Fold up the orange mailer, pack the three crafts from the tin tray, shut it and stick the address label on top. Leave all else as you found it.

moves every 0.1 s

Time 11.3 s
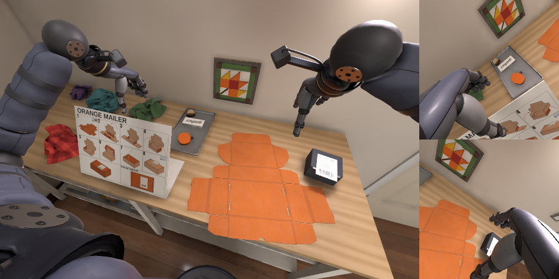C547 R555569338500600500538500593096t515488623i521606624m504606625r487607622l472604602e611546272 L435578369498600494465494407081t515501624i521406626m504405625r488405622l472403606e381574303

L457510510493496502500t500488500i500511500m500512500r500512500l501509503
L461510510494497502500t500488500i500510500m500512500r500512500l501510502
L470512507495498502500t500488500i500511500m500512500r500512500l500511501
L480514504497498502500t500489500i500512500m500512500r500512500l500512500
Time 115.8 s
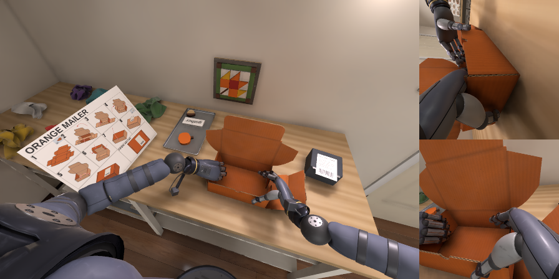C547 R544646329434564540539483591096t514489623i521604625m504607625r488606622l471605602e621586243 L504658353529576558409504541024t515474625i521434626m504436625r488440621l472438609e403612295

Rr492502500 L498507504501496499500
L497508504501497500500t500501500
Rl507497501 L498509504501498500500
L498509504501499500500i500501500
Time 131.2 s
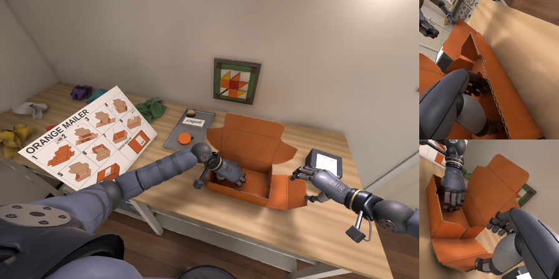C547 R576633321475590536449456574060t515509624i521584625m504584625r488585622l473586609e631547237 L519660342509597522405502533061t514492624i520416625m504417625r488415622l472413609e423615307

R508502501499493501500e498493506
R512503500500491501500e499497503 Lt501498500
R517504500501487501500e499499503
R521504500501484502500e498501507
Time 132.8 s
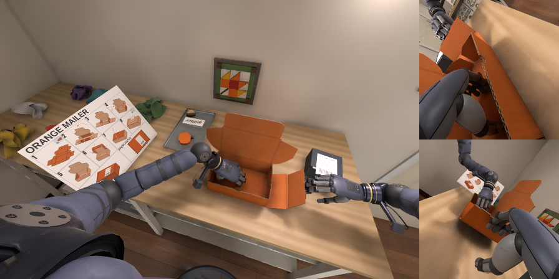C547 R593647320446582519422443527060t515509624i521584625m504584625r488585622l473586609e622571254 L519660342510597521406503533061t514493624i520417625m504416625r488415622l472413609e423615307

hold
hold
R502501503
R503501503
hold
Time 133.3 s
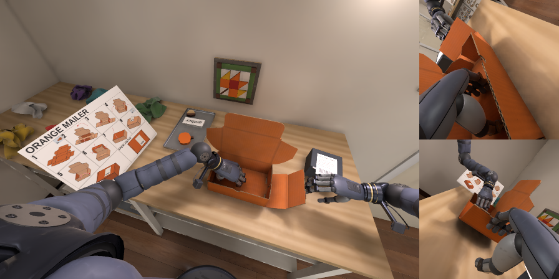C547 R594647320446582519422443527060t515509624i521584625m504584625r488585622l473586609e622571254 L519660342510597521406503533061t514493624i520417625m504416625r488415622l472413609e423615307

hold
R491497506t500501500i500499500m500499500r500499500l500499500
R481492509e503495497
R476490511e503496498
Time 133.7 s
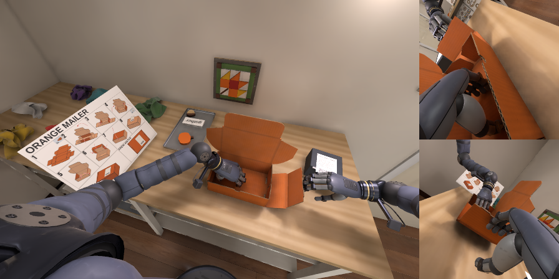C547 R590645322446582519422443527059t515510624i521584625m504584625r488584622l473586609e623569253 L519660342510597521406503533061t515493624i520417625m504416625r488415622l472413609e423615307

R474491512t500503500i500498500m500498500r500497500l500498500e501494501
R471494513t500507500i500497500e498494507
R470498513t500515499i500493500m500496500r500496500l500497500e496497509
R471502512t501525496i500487499m500493499e495502509
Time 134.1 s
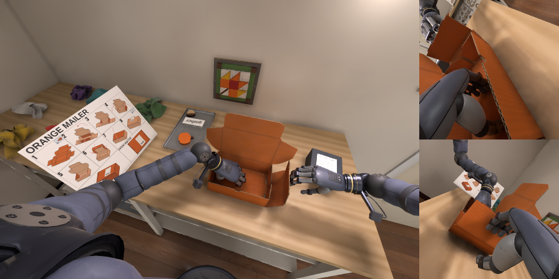C547 R577642327446582518422443527049t515517624i521580625m504581625r488581622l473583609e622567256 L519660342510597521406503533061t514493624i520417625m504416625r488415622l472413609e423615307

R473503511t502525495i500485498m500491499r500497500l500497500
R476504509t500491501i500502500m500499500
R479504509m500503501
R478503509m500505502
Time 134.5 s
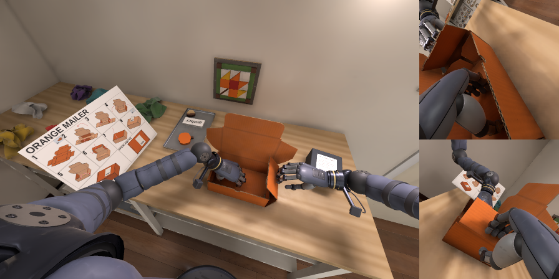C547 R566643330446582519422443527038t516523624i521574625m504576625r488578622l473580609e620569259 L519660342510597521406503533061t514493624i520417625m504416625r488415622l472413609e423615307

R477502510i500504501m500501501
R478499510
R481498509i501500500
R485498508
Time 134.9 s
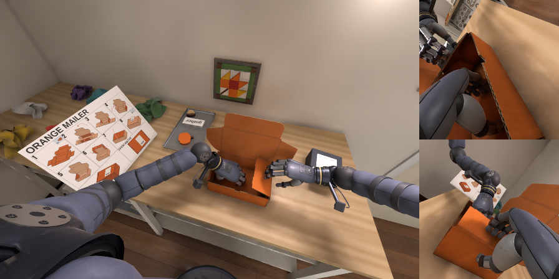C547 R558642333446582519422443527046t515516624i521578626m504576625r488578622l473580609e618569262 L519660342510597521406503533061t514493624i520417625m504416625r488415622l472413609e423615307

R488499506t500501500i500499500m499500500r499498500l500499500
R492501505499500497500i500499500
R495504504497500492500r500499500l500499500
R496506503496499488500i500499500
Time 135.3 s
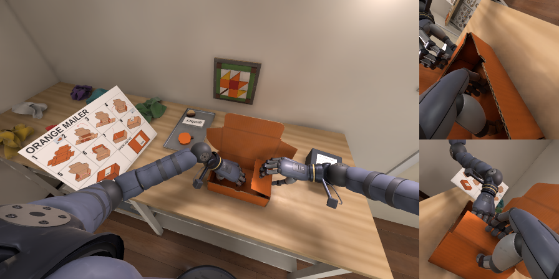C547 R553642335451585517419448528045t515516624i521577625m503576625r487577622l473579609e617567265 L519660342510597521406503533061t514493624i520417625m504416625r488415622l472413609e423615307

R496507503495500486500r500498500l500497500
R496506503496500485500t500508499i499496499m501498500r500494500l500494500
R497506503497500485500
R497506503497500485500l500496500
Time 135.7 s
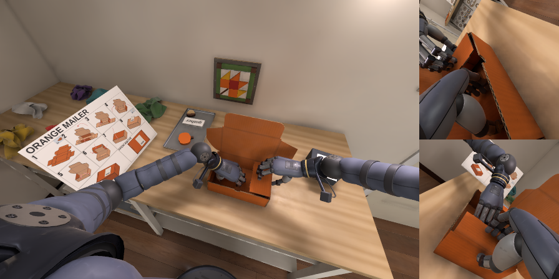C547 R553644335470595512410468530042t515518624i521574625m504575625r488572622l473574609e614557270 L519660342510597521406503533061t514493624i520417625m504416625r488415622l472413609e423615307

R497506503497500485500
R498506503497500487500t500507499i500499500
R498507503498501488500t500507499i500498500m500498500r500499500l500499500
R499507502499501489500t500506500m500499500
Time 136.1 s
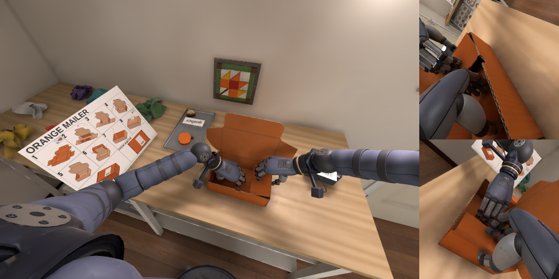C547 R553646335490599509406488532038t516520624i521572624m504574625r488571622l473572609e608547277 L519660343510597521406503533061t514493624i520417625m504416625r488415622l472413609e423615307

R498507502499500490500t500505500
R498508502499500491500
R499509502500501492500t500506499i500498500m500498500r500498500l500498500
R500509501501501492500e490495507
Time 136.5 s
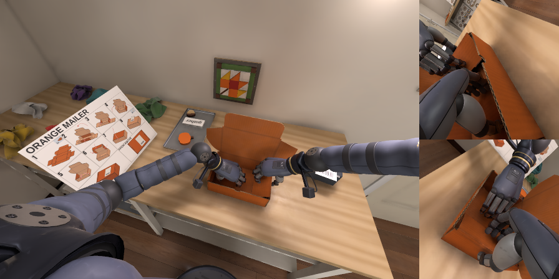C547 R553648335504600509405501533036t515521624i520571624m504573625r488570622l472572609e601541282 L519660342510597521406503533061t514493624i520417625m504416625r488415622l472413609e423615307

R500509501501500493500t501508499i500498500m500498500
R500509501502500496500t501509499i500497500m500498500r500499500l500499500
R501510501503500498500t501510499i500497500m500498500r500499500l500499500
R501511501504500498500t501511498i500496500m500497500r500498500l500498500
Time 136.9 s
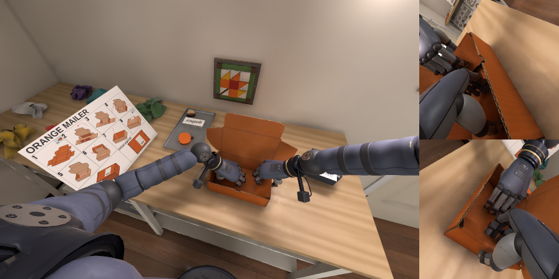C547 R553651335511599512406507533030t515524624i520568624m504570625r488568622l472570609e600540283 L519660343510597521406503533061t514493624i520417625m504416625r488415622l472413609e423615307

R500511501504500499500t501512498i500496500m500497500r500498500l500498500
R500513500505499500500t502513497i500495499m500497499r500497500l500497500
R501514500507499502500t502515497i500495499m500497499
R502513500508499503500t502515496m500497499r500498500l500498500
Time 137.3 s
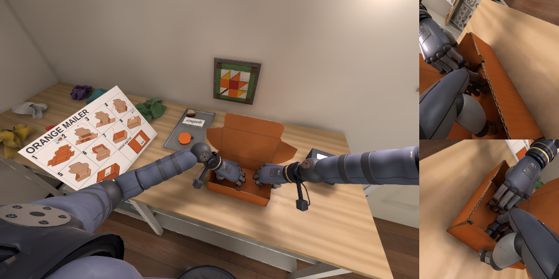C547 R554654335512597521406504533024t515526623i520564624m504567624r488565622l472567609e604545280 L519660343510597521406503533061t514493624i520417625m504416625r488415622l472413609e423615307

R503512500507499502500t502516496i500496500
R503510501504499501500t503516496i500494499m500497500r500499500l500499500
R503508503502499501500t503516496i500492498r500499500l500499500
R504507505t503516496i500491498m500497500r500499500l500498500
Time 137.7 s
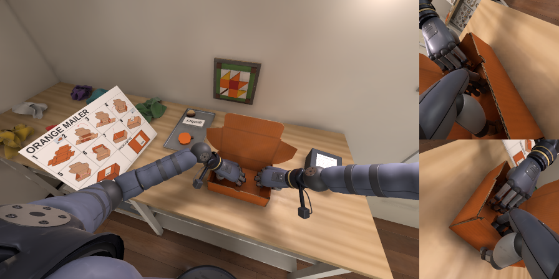C547 R555656335509595529405499532019t515531623i520565624m504564624r488563622l472565609e609551276 L519660343510597522406503533061t514493624i520417625m504416625r488415622l472413609e423615307

R505506506501500500500t503517495i500490498m500496499r500498500
R505505507t503517495i500489498m500495499
R505505507503500500500t502518494i499488496m500494498r500498500l500498500
R505507507508499499500t502519494i499487496m500494498r500498500
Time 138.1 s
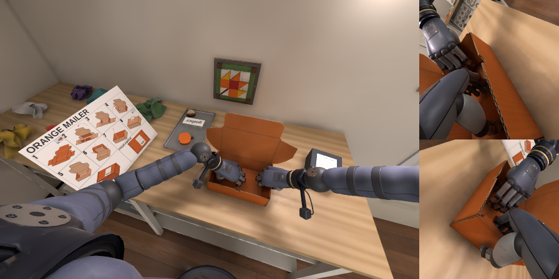C547 R556656335509595531405499532015t516533623i521563625m504563624r488562622l472564609e610552275 L519660343510597522405503533061t514493624i520417625m504416625r488415622l472413609e423615307

R505508505513499498500t501515495i499490497m500495498
R504505505515500497500t501504499i500497500m500499500r500499500l500501500
R504503506514500496500t500498500i501502500m500502500r500502500l500502500
R505502508513500497500t500497500l500503500
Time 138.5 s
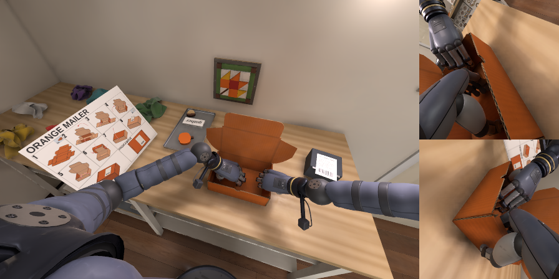C547 R556656336512586550405497530015t517534623i521564625m504563624r488562622l472563609e615559268 L519660343510597522405503532061t514493624i520417625m504416625r488415622l472413609e423615307

R505501507512500497500
R505502505511500497500l500501500
R505503504509500497500i499498500
R505507503
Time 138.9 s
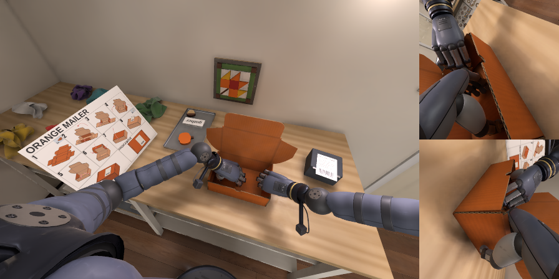C547 R557656337516576563404496529019t516532622i522567625m504565624r488563622l472565609e618567262 L519660343510597522405502532061t514492623i520416625m504416625r488415622l472413609e423615307

R504510503i499497500
R503509502
Ri500496499
Ri500496499
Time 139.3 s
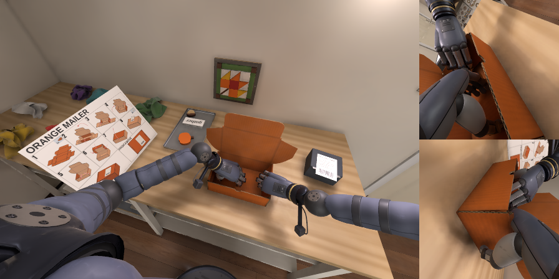C547 R557657338516576563404496529019t516532622i521566625m504565624r488563622l472565609e618569262 L519660343510597522405502532061t514492623i520416625m504416625r488415622l472413609e423615307

hold
R503505502501500500500t499498502i500499500m500502501l501501500
R503503502501498501500t499497502m500501501r500498500l501498500
R504501502501497502500t500504499i500496499m500499500
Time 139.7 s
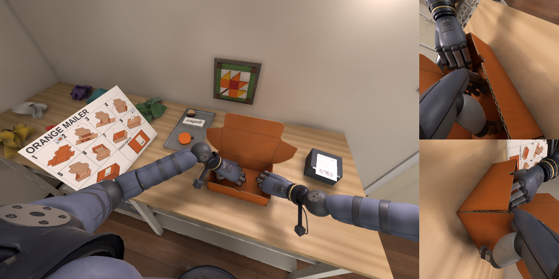C547 R557657338515575564404495528020t516531623i521566625m504566625r488563622l472566609e619570261 L519660343510597522405502532061t514492623i520416625m504416625r488415622l472413609e423615307

R504501502501497503500t501513496i500491498m500496499l500498500
R504500501501497503500t501514496
R505500501501498502500t501513496i499490497m500497499
R504501501501498502500t501513496m500497499
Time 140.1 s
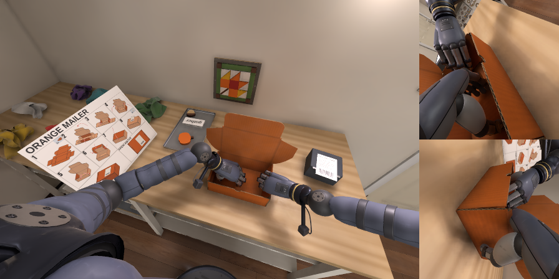C547 R557657338509575565403491524014t516535623i521565625m504564625r488562622l473563609e620574256 L519660342510597522405502533061t514492624i520417625m504416625r488415622l472413609e423615307

Rt501514495i499487496m500494498r500497499l500497500
Ri500488497
R503502502t500515495
R503504501m500496499r500497499
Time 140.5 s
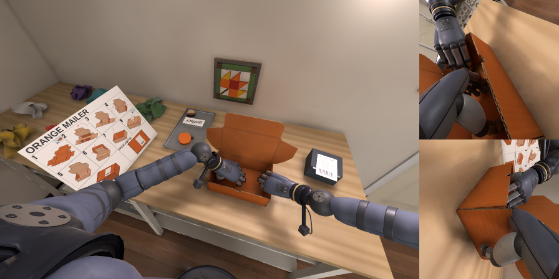C547 R558657338508575565403490524012t516535623i521562625m504562624r487560622l472561609e620575255 L519660342510597522405502533061t514492623i520416625m504416625r488415622l472413609e423615307

R504506501t501516494l500499500
R504508501500500499500m500496499
R503510501500501498500
R503512502500501498500
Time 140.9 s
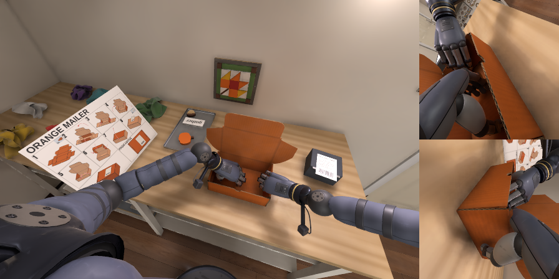C547 R558657338511575565404492525010t515536622i521561625m504561624r487560622l472560609e620573257 L519660343510597522405502532061t514492623i520416625m504416625r488415622l472413609e423615307

R502514502500501498500
R502515502500502497500t502514495i499492497
R502517502500501497500e494503508
R501518502501501497500t503514496i499493498m500497500l500499500e495506505
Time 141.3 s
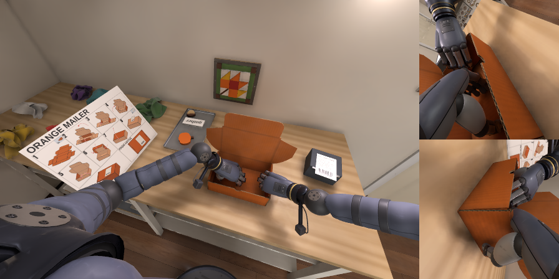C547 R558658339515576563404495529005t514538622i521557624m504559624r487559621l472560609e618569263 L519660343510597522405502532061t514492624i519416625m504416625r488415622l472413609e423615307

hold
hold
Rt504514495m500498499
Rl500499500
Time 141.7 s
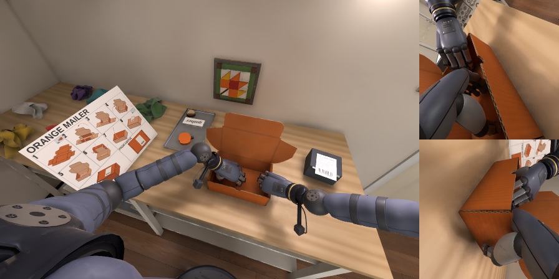C547 R558658339517577562405496530005t513538622i520557624m504558624r487559621l472559609e617568264 L519660343510597522405502532061t514492624i519417625m504416625r488415622l472413609e423615308

Rt503512496i500495498
Rt501505499i500498500m500499500r500499500
R503515502t500499500i500501500m500501500r500501500l500501500
Rt500498500i500502500m500502500r500502500l500502500
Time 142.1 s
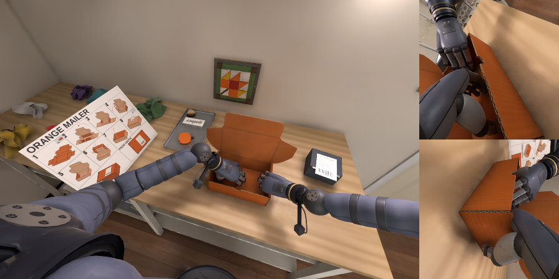C547 R558659338516577562405496530007t512536623i520557624m504558624r487559621l472559609e617568264 L519660343510597522405502532061t514492624i519416625m504416625r488415622l472413609e423615307

Rt500497500i500503500m500504500r500504500l500504500
Rt501497500i500504500m500505500r500505500l500505500
hold
Rt501498500i500502500m500503500r500504500l500504500 L499513501
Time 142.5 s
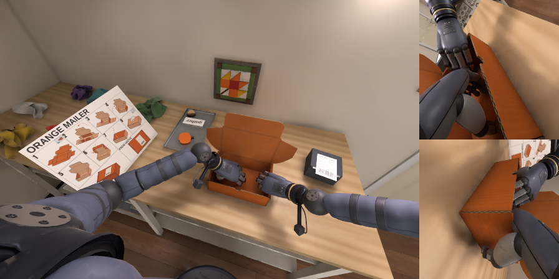C547 R558659338516577561405496530015t513533623i520561624m504563624r487564621l472564609e617568264 L519660343510597522405502532061t514492623i519416625m504416625r488415622l472413609e423615307

Rt501497501i500503501m500502501l500505500
R505513501t501496501i501503501m500502501
Rt501496501i501503501
hold
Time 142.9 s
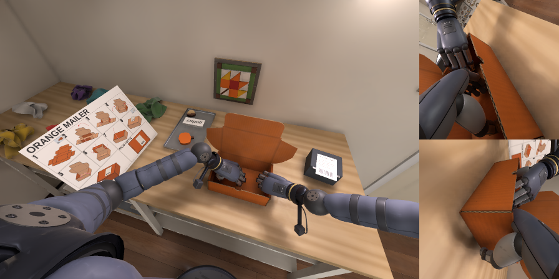C547 R558659338516577561405496530022t514528624i521565625m504566625r487566621l472569609e618568264 L519660343510597522405502532061t514492623i519416625m504416625r488415622l472413609e423615307

hold
Ri500501500
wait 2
R504502501500499499500t501497500i500503500m500503500r500503500l500503500
R503490500498499500500t501492500i500507500m500508500r500507500l500507500
R501479500496499502500m500507500
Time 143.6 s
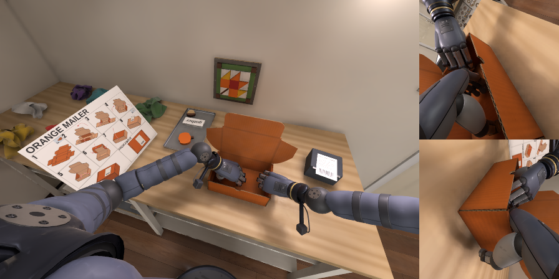C547 R558657337516579559404497529029t515525624i521569625m504569625r487569621l472572609e617564264 L519660342510597522405502533061t515493624i520417625m504416625r488415622l472413609e423615307

R499472498493499503500t500496500i500503500m500504500l500503500
R498469498491499504500t500491500i500509500m500509500r500509500l501508500
R498469499488499505500t500489500i500512500m500511500r500512500l501511500
R499473500485499506500
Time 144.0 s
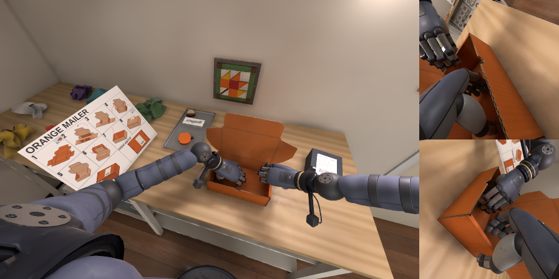C547 R557645335511586550404495528045t515517624i521577625m504577625r487577621l472580610e617548266 L519660343510597522405502533061t515493624i520417625m504416625r488415622l472413609e423615307

R499478501484500507500
R501485502487505508500l500501500
R503490502492510508500
R505494502493513509500
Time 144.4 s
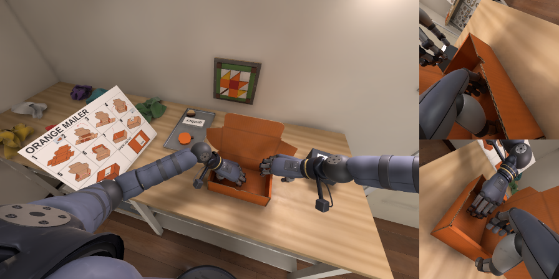C547 R557636334501595531407489536059t515510624i521584625m504584625r487585621l473587609e616539267 L519660342510597521405502533061t515493624i520417625m504416625r488415622l472413609e423615307

R506495502493513510500
R508496502494513509500
R509496501494513509500
R510496501494513510500
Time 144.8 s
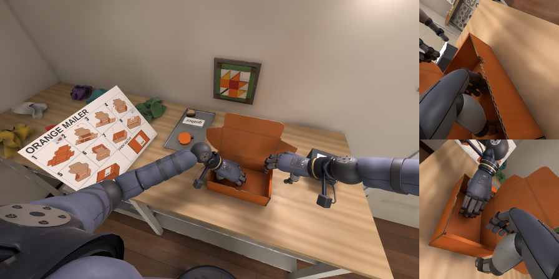C547 R559633333493597523419481555060t515510624i521584625m504584625r487585621l473587609e619540263 L519660342510597521405502533061t515493624i520417625m504416625r488415622l472413609e423615307

R511496501493513510500
R512497501493513509500
R513497501493513509500
R513498500493514510500
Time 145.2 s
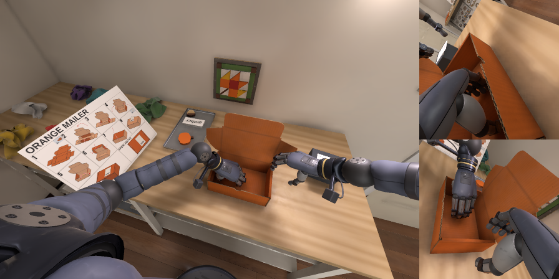C547 R564631333482597515435477572060t515510624i521584625m504584625r487585621l473587609e622541257 L519660342510597521405502533061t515493624i520417625m504416625r488415622l472413609e423615307

R513498501494514510500
R514499501494513510500
R514499501493513510500
R513499501493513509500
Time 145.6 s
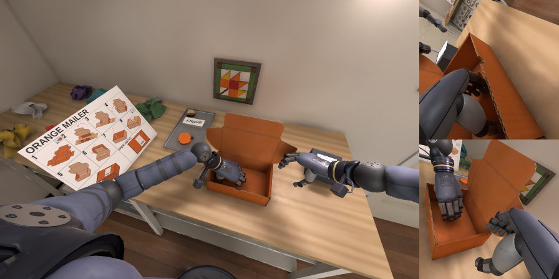C547 R569630332470595511455476586060t515510624i521584625m504584625r487585621l473587609e625542252 L519660343510597522405502533061t515493624i520417625m504416625r488415622l472413609e423615307

R513499501493513509500
R513500502493513510500
R512500502494513510500
R511500502494513509500
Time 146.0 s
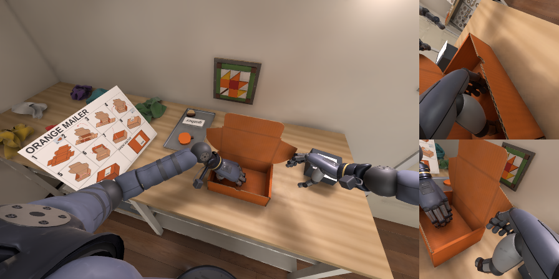C547 R574629332458590509477479595060t515510624i521584625m504584625r487585621l473587609e627543248 L519660342510597521405502533061t515493624i520417625m504416625r488415622l472413609e423615307

R510501503493513509500
R509501503493513509500
R508501504494513509500
R506501504494512509500
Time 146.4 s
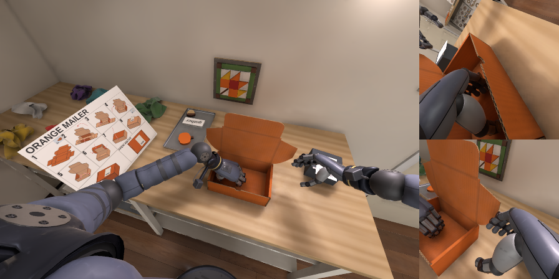C547 R577628332448584511499487599060t515510624i521584625m504584625r487585621l473587609e628544245 L519660342510597522405502533061t515493624i520417625m504416625r488415622l472413609e423615307

R505502505494512508500
R504503509495514505500
R504504512496516503500
R505505516496517501500
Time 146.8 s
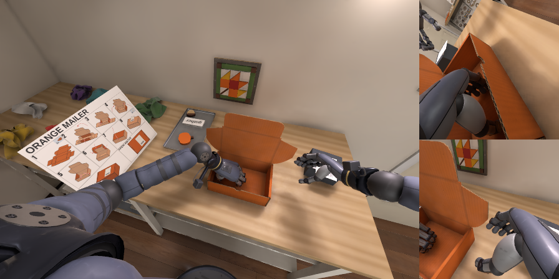C547 R579629335443580516521495598060t515510624i521584625m504584625r487585621l473587609e629547244 L519660343510597522405502533061t515493624i520417625m504416625r488415622l472413609e423615307

R506506519497517501500e499513505
R505505519497515501500e497511508
R504504517498512500500e497508509
R502504510499507500500e497506504
